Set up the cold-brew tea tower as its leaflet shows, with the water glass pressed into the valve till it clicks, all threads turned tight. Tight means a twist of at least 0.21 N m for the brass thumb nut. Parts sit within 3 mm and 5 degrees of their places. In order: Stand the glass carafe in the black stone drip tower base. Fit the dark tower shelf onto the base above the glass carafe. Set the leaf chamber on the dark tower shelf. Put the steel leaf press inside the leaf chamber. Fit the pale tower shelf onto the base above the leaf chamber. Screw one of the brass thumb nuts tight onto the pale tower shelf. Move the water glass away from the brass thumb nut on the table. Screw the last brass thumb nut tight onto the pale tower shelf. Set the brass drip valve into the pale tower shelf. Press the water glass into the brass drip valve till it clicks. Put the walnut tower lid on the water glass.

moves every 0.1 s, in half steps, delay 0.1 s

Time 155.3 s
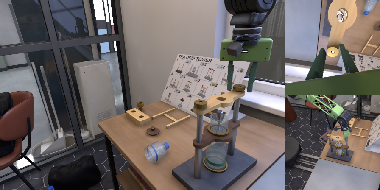C522 R566552366500600500409500541039e466449324

R500500500500420500500
R500500500500420500500
R500500500500420500500
R500500500498422500500
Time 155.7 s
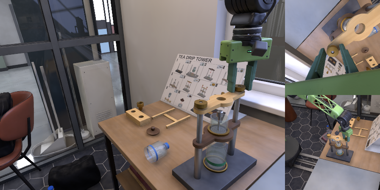C522 R566552366500600500402500480039e466449324

R500500500498422500500
R500500500500420500500
R500500500500442500500
R500500500500476500500
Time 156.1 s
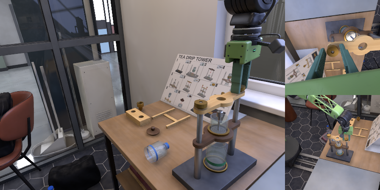C522 R566552366500600500431500427039e466450325

R500500500500494500500
hold
R500500500500502500478
R500500502500522500500
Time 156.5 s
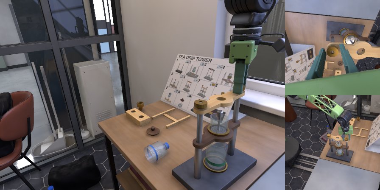C522 R566552366500600500440500420039e466450324

R500500500500554500500
R500500500500574500500
R500500500502580500500
R500500500502582500500
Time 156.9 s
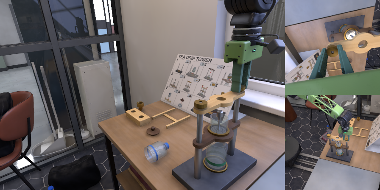C522 R566552366500600500416500446028e466450325

R500500500500580500500
R500500500500580500500
R500500500500580500500
R500500500500580500500
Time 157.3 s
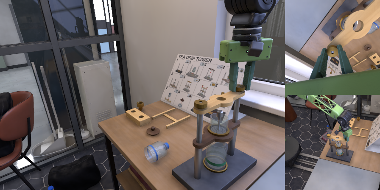C522 R566552366500600500400500505028e466449324

R500500500500580500500
R500500500500580500500
R500500500500580500500
R500500500500580500500
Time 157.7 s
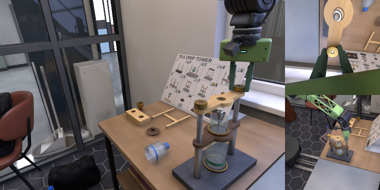C522 R566552366500600500417500556028e466449324

R500500500500580500500
R500500500500580500500
R500500500500578500500
R500500500500578500500
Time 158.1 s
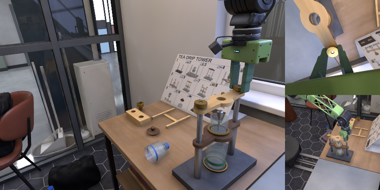C522 R566552366500600500473500596028e466449325

R500500500500580500500
R500500500500580500500
R500500500500580500500
R500500500500568500500
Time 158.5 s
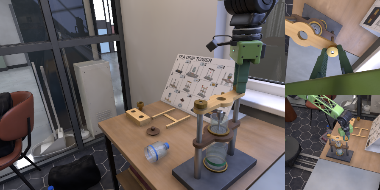C522 R566552366500600500533500594028e466450325

R500500500500550500500
R500500500500538500500
R500500500500534500500
R500500500500534500500
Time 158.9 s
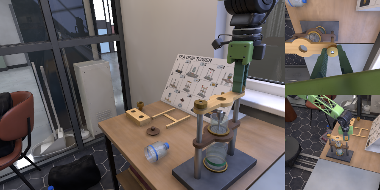C522 R566552366500600500569500572027e466450325

R500500500500534500500
R500500500500534500500
R500500500500536500500
R500500500500536500500
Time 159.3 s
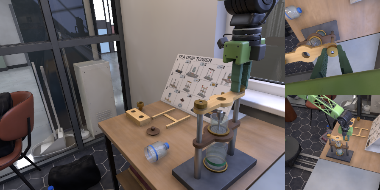C522 R566552366500600500585500552027e466450325

R500500500500536500500
R500500500500536500500
R500500500500536500500
R500500500500530500500
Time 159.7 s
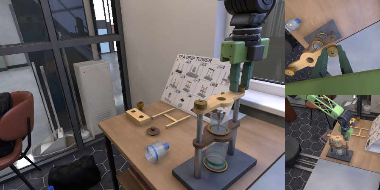C522 R566552366500600500595500531027e466450325

R500500500500522500500
R500500500500498500500
hold
hold
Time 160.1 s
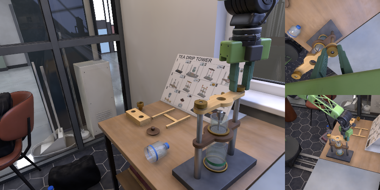C522 R566552366500600500599500517027e466450325

hold
hold
R500500500500508500500
R500500500500518500500
R500500500500520500500
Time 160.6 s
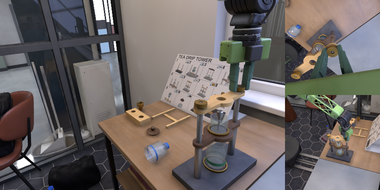C522 R566552366500600500599500515027e466450325

R500500500500518500500
hold
hold
R500500500500516500500
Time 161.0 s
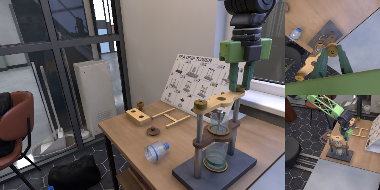C522 R566552366500600500600500507027e466450325

R500500500500526500500
R500500500500524500500
R500500500500518500500
R500500500500512500500
